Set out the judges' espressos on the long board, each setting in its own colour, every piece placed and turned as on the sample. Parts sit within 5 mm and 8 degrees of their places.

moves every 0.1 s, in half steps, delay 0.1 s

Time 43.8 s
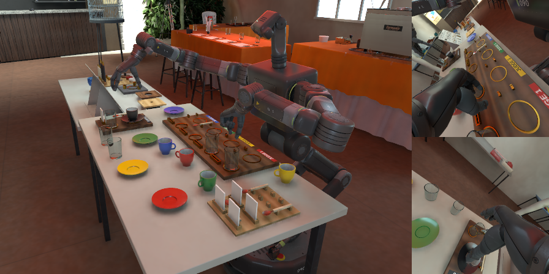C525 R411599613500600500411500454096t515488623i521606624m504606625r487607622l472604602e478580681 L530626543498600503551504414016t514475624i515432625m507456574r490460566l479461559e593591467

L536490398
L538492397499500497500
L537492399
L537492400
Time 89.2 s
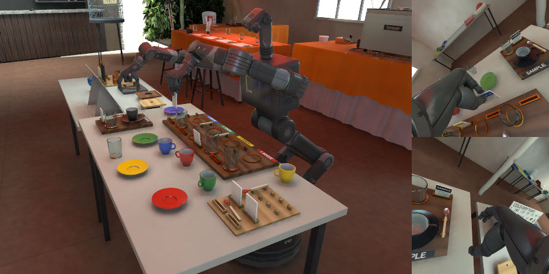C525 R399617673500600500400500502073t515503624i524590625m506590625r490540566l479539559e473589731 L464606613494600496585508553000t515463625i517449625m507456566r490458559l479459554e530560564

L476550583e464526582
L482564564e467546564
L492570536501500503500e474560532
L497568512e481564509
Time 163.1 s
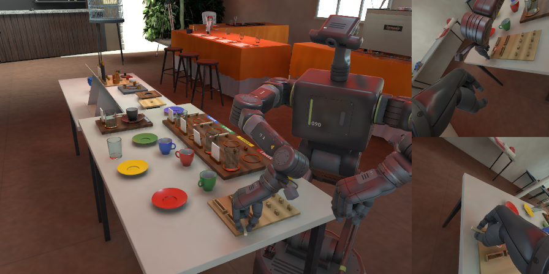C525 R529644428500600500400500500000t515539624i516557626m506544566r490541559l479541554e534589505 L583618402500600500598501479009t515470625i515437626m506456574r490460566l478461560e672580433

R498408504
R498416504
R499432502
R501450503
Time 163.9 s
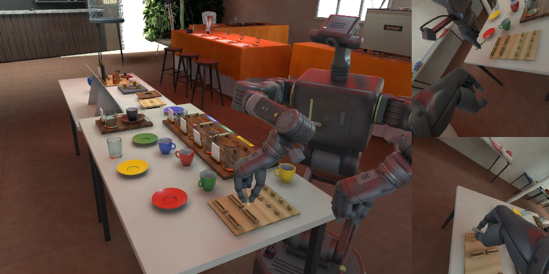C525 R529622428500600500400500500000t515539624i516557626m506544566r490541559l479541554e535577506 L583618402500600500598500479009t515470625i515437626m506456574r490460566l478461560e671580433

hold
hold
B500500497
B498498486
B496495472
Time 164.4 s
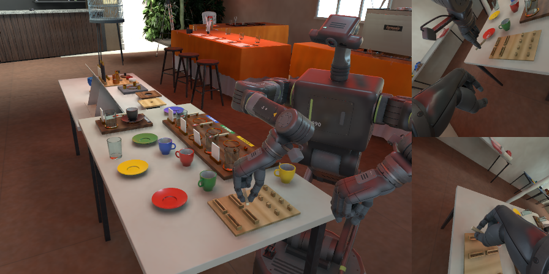C525 R528622429500600500400500501000t515539624i516557626m506544566r490541559l479541554e535577506 L582618402499600500598501478009t515470625i515437626m506456574r490460566l478461560e671580433

R498498506 B494492457
B492491446
B490489436
B490488431
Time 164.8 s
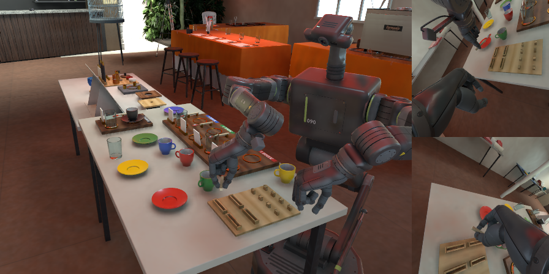C525 R510622449500600500401500515000t515539624i516557626m506544566r490541559l479541554e528577521 L559618415500600500594501465009t515470625i515437626m506456574r490460566l478461560e655580433

B490488429
B490489430
B490489434
B491490441
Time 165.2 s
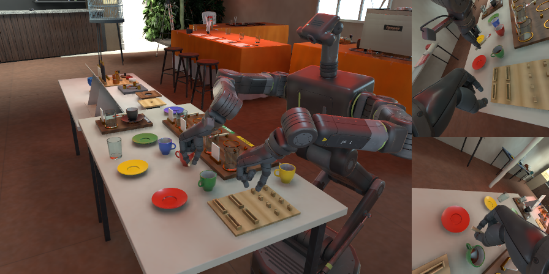C525 R488622483500600500407500536000t515539624i516557626m506544566r490541559l479541554e522577550 L529618439500600500584500446009t515470625i515437626m506456574r490460566l478461560e627580437

B493492451
Rt502507498i501494498r499501499 B495494463
B497496478
hold
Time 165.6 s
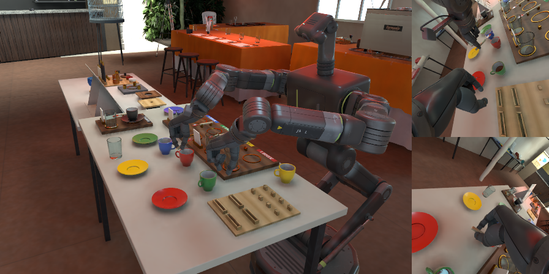C525 R479622506500600499412500547000t515539624i516557626m506544566r490541559l479541554e521577571 L514617457500600500577500436009t515470625i515437626m506456574r490460566l478461560e607580443

hold
R510496506 B500500500
R517494516500496500500
R529492529500488500500
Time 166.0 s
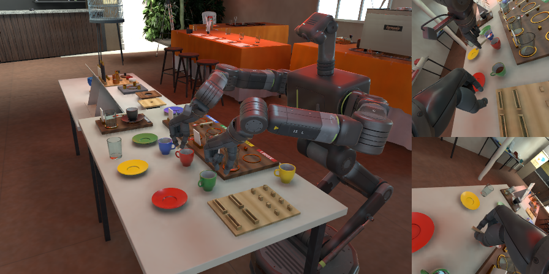C525 R479622508500600500413500548000t515539624i516557626m506544566r490542559l479541554e521577574 L513618459500600500576500435009t515470625i515437626m506456574r490460566l478461560e606580444

R539492536500478500500
R548492537500462500500
R549490538500450500500
R552490541502444501500e476488583
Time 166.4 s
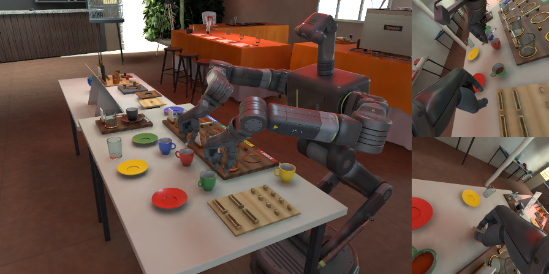C525 R486621515500600500406500533000t515539624i516557626m506544566r490542559l479541554e515575586 L513617460500600500575501434009t515470625i515437626m506456574r490460566l478461560e605580444

R554490542502440501500e481486587
R554490542500440500500
R552490541500440500500
R552490541500440500500
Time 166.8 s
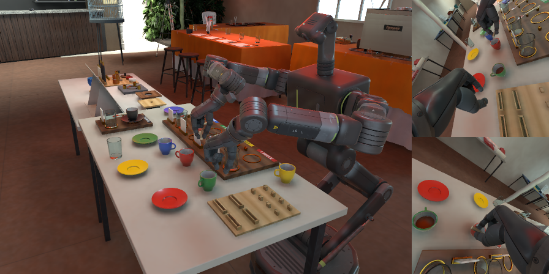C525 R498619524498600500401498486000t515539624i516557626m506544566r490542559l479541554e511573604 L513618459500600500576501434009t515470625i515437626m506456574r490460566l478461560e605580444

R555490540500440500500
R555490540500440500500
R552492541500440500500e505510578
R552494541500440500500e509506577
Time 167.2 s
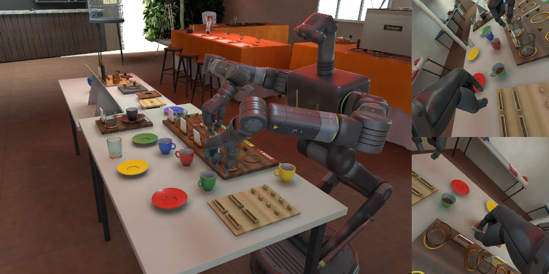C525 R508617531498600499414497449000t515539624i516557626m506544566r490542559l479541554e510575621 L513617460500600500576501434009t515470625i515437626m506456574r490460566l478461560e605580444

R552494541500440500500
R554494542500438500500
R552498541500440500500
R553504539500440500500
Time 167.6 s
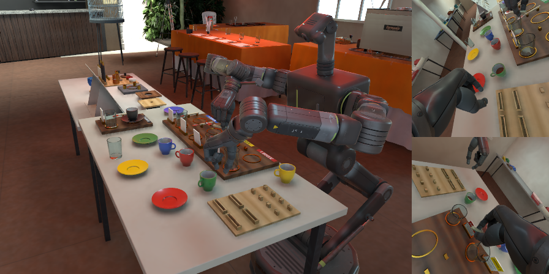C525 R521616541497600498449497414000t515539624i516557626m506544566r490542559l479541554e512577637 L513617460500600500576500434009t515470625i515437626m506456574r490460566l478461560e605580444

R553508539500440500500
R551512538498440499500
R549520538498440499500
R546530536498438499500
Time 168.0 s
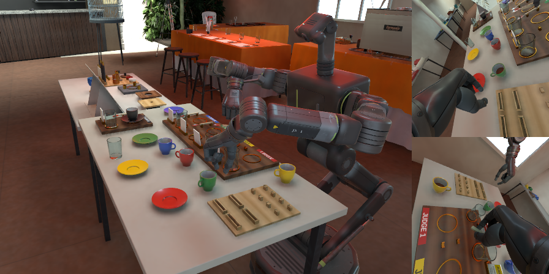C525 R532619549498600496491496401000t515539624i516557626m506544566r490542559l479541554e516582649 L513617460500600500576500434009t515470625i515437626m506456574r490460566l478461560e605580444

R541538532500440500500e512526529
R533552524500444500500e507530516
R525564517500452500500e502534505
R515570511498470499500e503534503
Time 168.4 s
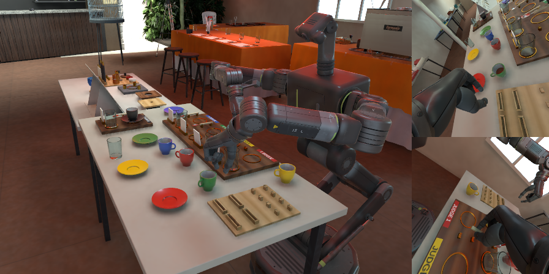C525 R540629555500600495532495405000t515539624i516557626m506544566r490542559l479541554e519589655 L513617460500600500576500434009t515470625i515437626m506456574r490460566l478461560e605580444

R506566507500486500500
R503550503
R502530501
R502514501
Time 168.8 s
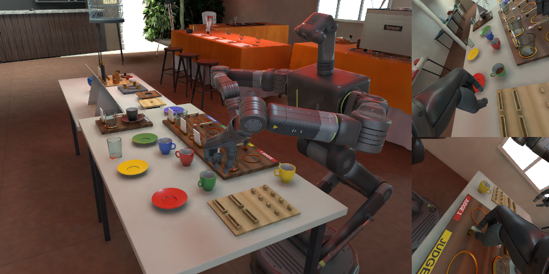C525 R541640556501600495542495409000t515539624i516557626m506544566r490542559l479541554e519595656 L513618460500600500575500434009t515470625i515437626m506456574r490460566l478461560e605580444

hold
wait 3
R503498499
hold
R501498498
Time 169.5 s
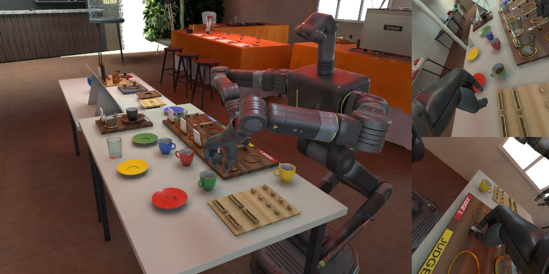C525 R541642556501600495541495409000t515539624i516557626m506544566r490542559l479541554e519596656 L513617460500600500576500434009t515470625i515437626m506456574r490460566l478461560e605580444

hold
hold
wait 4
R502500501500496500500
R502502501500492500500
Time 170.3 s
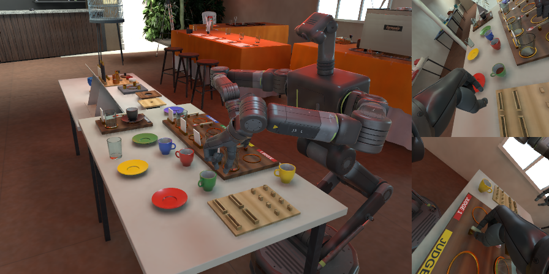C525 R541642555501600495541495409000t515539624i516557626m506544566r490542559l479541554e519596655 L513617460500600500576500434009t515470625i515437626m506456574r490460566l478461560e605580444

R502506501500492500500
R504506502
R503506503500498500500
R502506501
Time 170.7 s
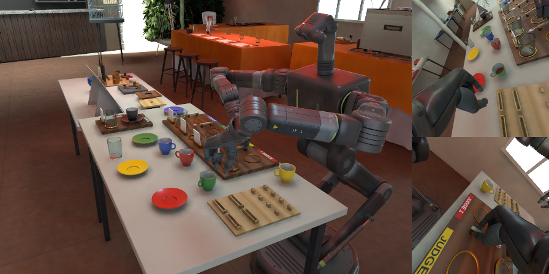C525 R541643555501600495545495411000t515539624i516557626m506544566r490542559l479541554e519597655 L513618460500600500576500434009t515470625i515437626m506456574r490460566l478461560e605580444

R500504500
R502504501
hold
hold
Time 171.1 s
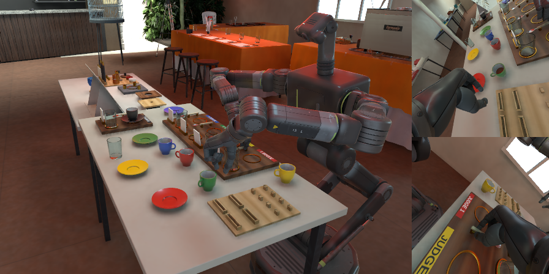C525 R541645556501600495546495411000t515539624i516557626m506544566r490542559l479541554e519597655 L513617460500600500576500434009t515470625i515437626m506456574r490460566l478461560e605580444

R502498501
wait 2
Rt500503499i500497499
R502496501t499500500i500499500
Rt500499500i500501500
R502496501t500498500i500502500
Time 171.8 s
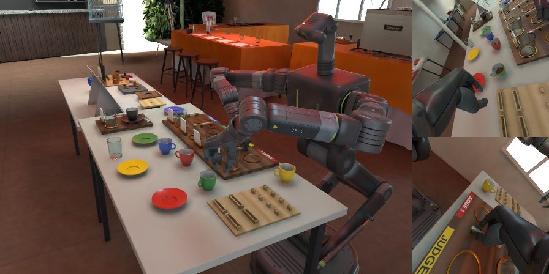C525 R541645556501600495546495411000t515538624i516558626m506544566r490542559l479541554e519597655 L513617460500600500576500434009t515470625i515437626m506456574r490460566l478461560e605580444

R502490501t501498500i500502500
R502480501t501497500i500503500
R502462501t500494500i499504500m500500502r500500502l500500502
R502446501r500499505
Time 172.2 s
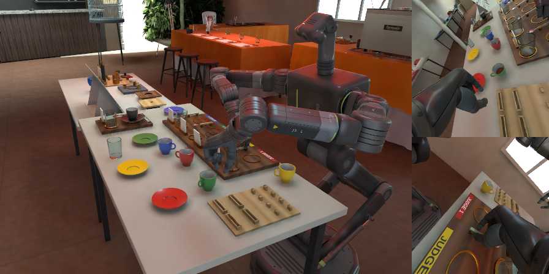C525 R541643556501600495546495411002t515535625i516560626m506544566r490542559l479541554e519597655 L513617460500600500576500434009t515470625i515437626m506456574r490460566l478461560e605580444

R502430501m500500502e497468497
R502422501m500500502r500499504l500500502
R502426501m500500502r500500502
R503440499m500500502r500500502l500500502
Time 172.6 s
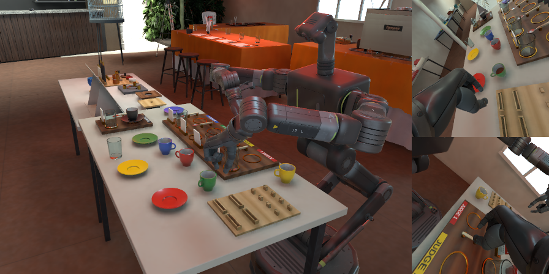C525 R541628556501600495546495411008t515531625i515563626m506544569r490540564l478540557e518591655 L513617460500600500576500434009t515470625i515437626m506456574r490460566l478461560e605580444

R501456498m500500502
R500472500m500500502
R502486501m500500502l501499501
Rm500500502
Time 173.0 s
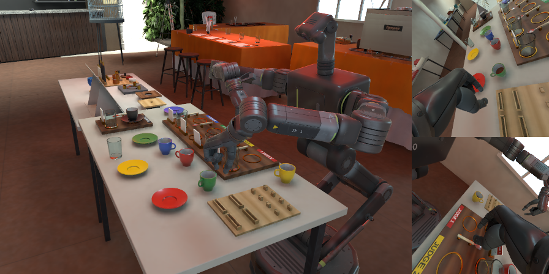C525 R541620555501600495546495411008t515530625i515564626m506544571r490541566l478540558e518587653 L513618460500600500576500434009t515470625i515437626m506456574r490460566l478461560e605580444

R502498501m500500502
Rl500499501
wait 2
B501497500
B503488500
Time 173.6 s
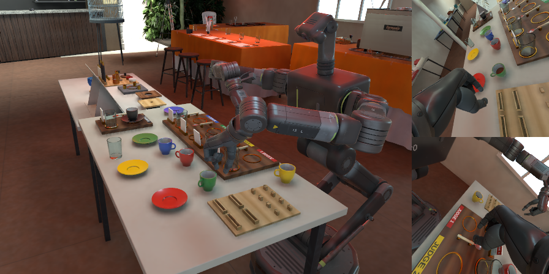C525 R541620556501600495546495411008t515530625i515563626m507544574r490541566l478539560e518587653 L513617460500600500575500434009t515470625i515437626m506456574r490460566l478461560e605580444

B507476500
B511464499
B514453499
B516445499
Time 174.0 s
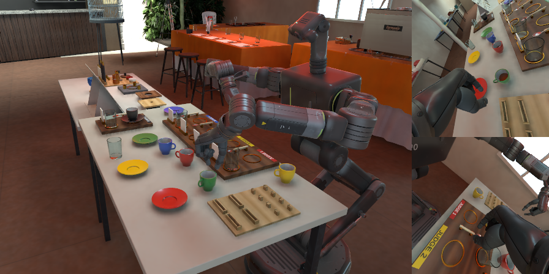C525 R532620564501600496546496411008t515530625i515563626m507544574r490541566l478539560e511587661 L504618468500600501575501434009t515470625i515437626m506456574r490460566l478461560e598580451

B517441499
B518440499
B518441499
B516447499
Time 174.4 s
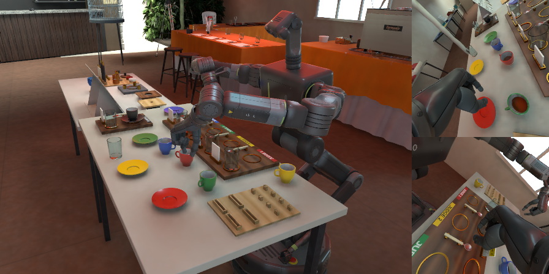C525 R513620584501600495546495411008t515530625i515563626m507544574r490541566l478539560e493587680 L485617488500600500575500434009t515470625i515437626m506456574r490460566l478461560e580580470

B514454499
B511462499
B508472499
B504485500
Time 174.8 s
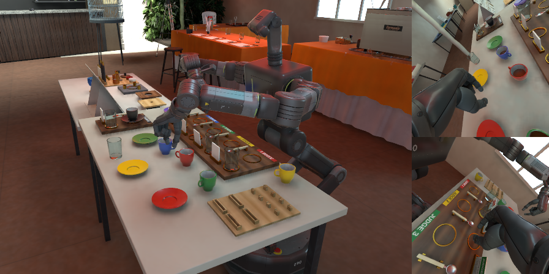C525 R499620599501600495545495411008t515530625i515563626m507544574r490541566l478539560e478587695 L470617503500600500575500434009t515470625i515437626m506456574r490460566l478461560e564580486

hold
hold
hold
hold
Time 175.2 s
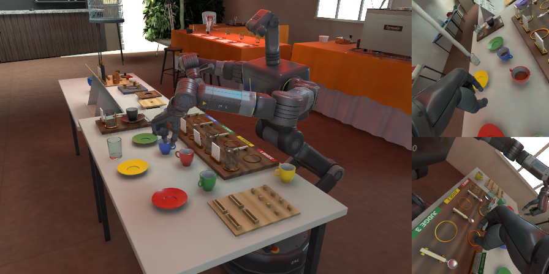C525 R498620600501600495545495411008t515530625i515563626m507544574r490541566l478539560e475587698 L470617504500600500575501434009t515470625i515437626m506456574r490460566l478461560e562580488

hold
hold
hold
hold
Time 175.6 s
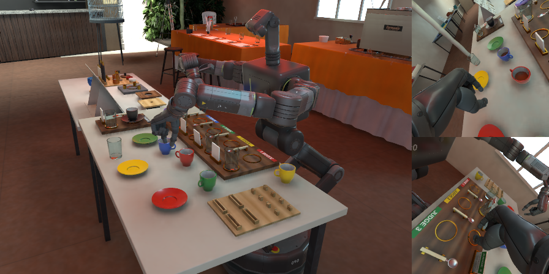C525 R498620600501600495545495411008t515530625i515563626m507544574r490541566l478539560e475587698 L469618505500600500575500434009t515470625i515437626m506456574r490460566l478461560e562580489

hold
Rt500492501i499511500m499501505r500500501
Rt499471501i499531498m498512524r499501515l501500505
Rt499451494i502552490m497546540r497524542l499508530
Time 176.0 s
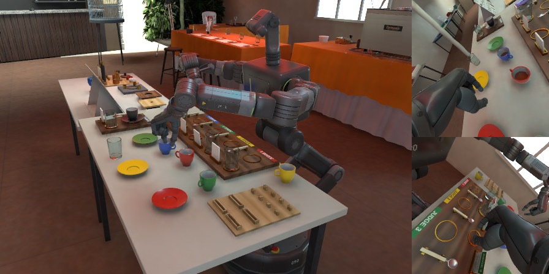C525 R498620600501600495545495411011t515529625i515566626m506544575r490541566l478539560e475587698 L469617505500600500575500434009t515470625i515437626m506456574r490460566l478461560e562580489

Rt500448485i502552482m497577529r495565545l494541545
Rt500461481i505532486m497574508r498587521l489578523
Rt498479486i505517489m501545493r500566497l490575496
Rt501492493l496543482
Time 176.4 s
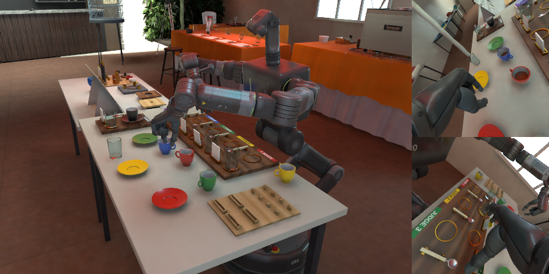C525 R498620600501600495545495411096t515472614i517623611m502614615r486599616l472578606e475587698 L469617505500600500575500434009t515470625i515437626m506456574r490460566l478461560e562580489

Rt501497497r501509494l502513489
R501498503l502506493
R498500510
R493502521
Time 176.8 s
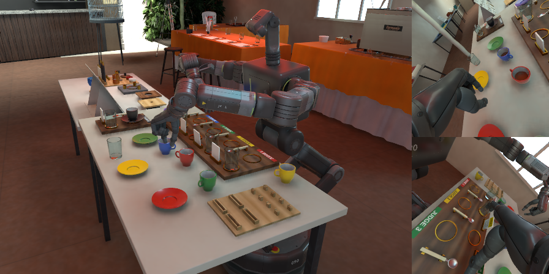C525 R498620601501600495545495411096t515464606i521630607m504630608r487630604l470624585e475587698 L469618505500600500575500434009t515470625i515437626m506456574r490460566l478461560e562580489

R484506539500502500500l500501499
R475508557
R466512577500506500500
R461516590500508500500
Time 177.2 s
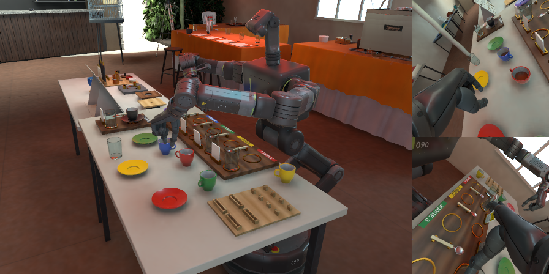C525 R493621610501600495544495410096t515463606i521630607m504630608r487631604l469625583e480589706 L469618505500600500575500434009t515470625i515437626m506456574r490460566l478461560e562580489

R458516597500508500500
R455516598502508501500
R456516596502508501500
R456516596500508500500
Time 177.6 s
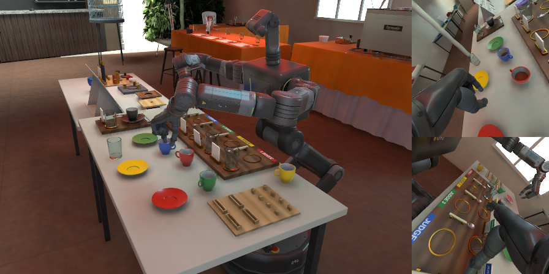C525 R485625628501600495539495408096t515463606i521630607m504630608r487631604l469625583e496591723 L469617505500600500575500434009t515470625i515437626m506456574r490460566l478461560e562580489

R457516595500510500500
R456518596502510501500
R456518596502508501500
R456520596502508501500e545500523
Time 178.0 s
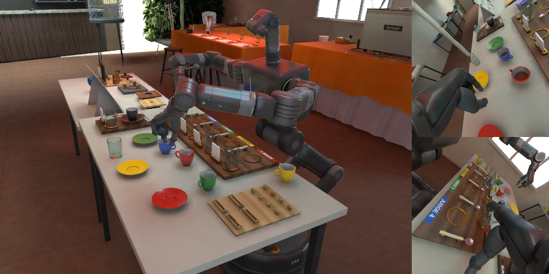C525 R474629651500600494532495405096t515463606i521630607m504630608r487631604l469625583e511589733 L469617505500600500575500434009t515470625i515437626m506456574r490460566l478461560e561580489

R459522594502508501500
R457524593501510503500
R457530593502510501500
R462532588502508501500
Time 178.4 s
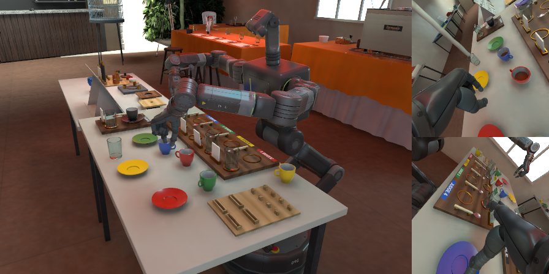C525 R464635672499600494526495403096t515463606i521630607m504630608r487631604l469625583e519589737 L469617505500600500575500434009t515470625i515437626m506456574r490460566l478461560e561580489

R468538573
R478540554502504501500
R489532528
R495522511
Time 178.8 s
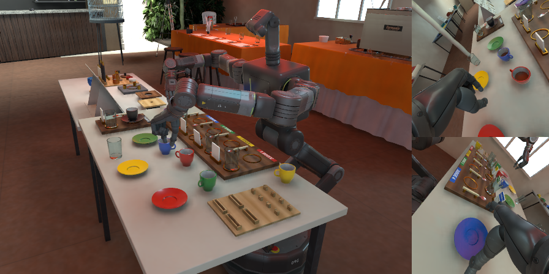C525 R458643686500600495522495403096t515463606i521630607m504630608r487631604l469625583e520588737 L469617505500600500575500434009t515470625i515437626m506456574r490460566l478461560e561580489

R501510503
R503502499
hold
hold
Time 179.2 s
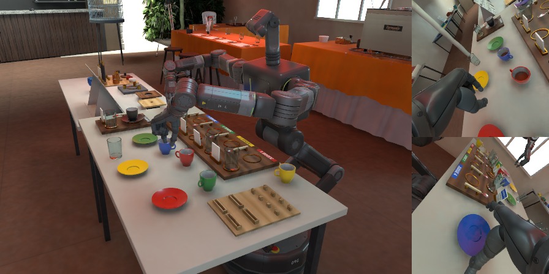C525 R457646686499600495522495403096t515463606i521630607m504630608r487631604l469625583e520588737 L469617505500600500575500434009t515470625i515437626m506456574r490460566l478461560e561580489

hold
hold
hold
R503496497
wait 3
R502506501t500505505i500495505m500495505r500495505l501496505
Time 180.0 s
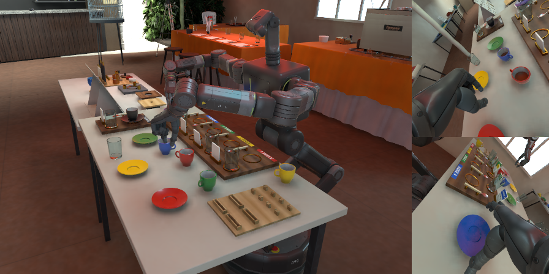C525 R457646686499600495522496403096t515463606i521630607m504630608r487631604l469625583e520588737 L469617505500600500575500434009t515470625i515437626m506456574r490460566l478461560e561580489

R502516501497500501500
R503522499i500494505m500494505l501496505
R503522499500500500500t500503502i500493505m500494504r500495504l501495505
R503518499t500503502i500493505m500494504r500495504l501495505
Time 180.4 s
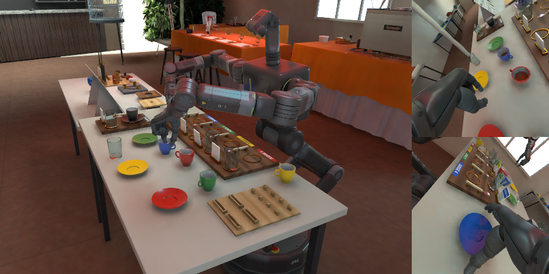C525 R457650686499600494522494403096t515468611i521624612m504625614r487626609l470621589e520588737 L469617505500600500575500434009t515470625i515437626m506456574r490460566l478461560e561580489

R501512498t500503502m500494504r500495504l501496504
Rt500503502i500495504m500495504r500495504l501496503
R503500499t500503502i500495503m500495503r500495504l501496504
Rt500503502i500494503m500495503r500494504l500496504
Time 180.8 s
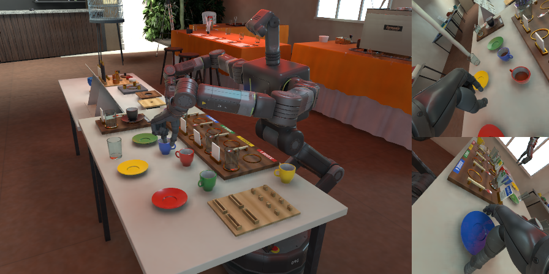C525 R457652686499600494522495403096t515472614i521617618m504617619r488619614l472614595e519588736 L469617505500600500575500434009t515470625i515437626m506456574r490460566l478461560e561580489

Rt500504503i500494504m500495504r500494504l500496504
Rt500505503i500496503m500495503r500494503l500495503
Rt500505503i500495503m500495503r500494503l500494504
Rt500505503i501500500m500494503r500494503
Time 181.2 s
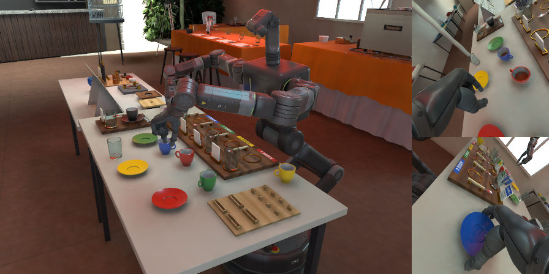C525 R457652686499600494522495403096t515477617i521612621m504611623r488612619l472608599e519588737 L469617505500600500575500434009t515470625i515437626m506456574r490460566l478461560e561580489

Rt500504502m500495502r500495502l500496503
Rt500499499m500495501r500495501
Rt500503501i500496501m500499500r500495500l500496502
Rt500509503i499493503m500498501
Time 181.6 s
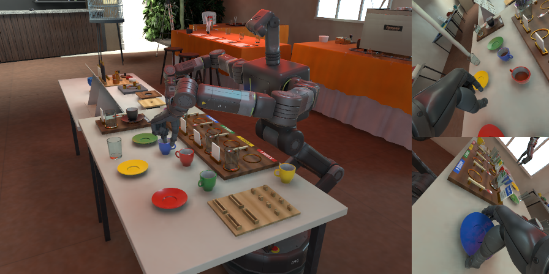C525 R457652686499600494522495403096t515479618i522612621m504606625r488605621l472604602e519588737 L469617505500600500575500434009t515470625i515437626m506456574r490460566l478461560e561580489

Rt500515505i499491503m500497501r500499500
Rt499515504i500491503m500495501r500497501
Rt499512503m500493501r500495502
Rt498511503i500489504r501494502
Rt498510502
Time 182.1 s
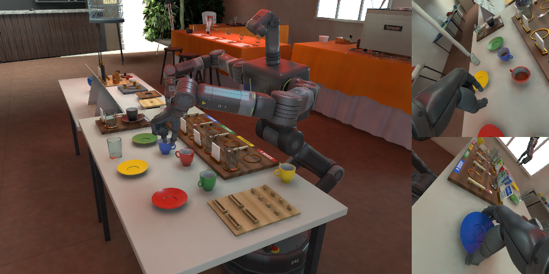C525 R457652686499600495522495403096t516484621i521611622m504608625r487605621l472601603e519588737 L469617505500600500575500434009t515470625i515437626m506456574r490460566l478461560e561580489

hold
Rt497511502r501496501
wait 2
R503490499
R503480497500498500500
R508464492499492502500t496509502
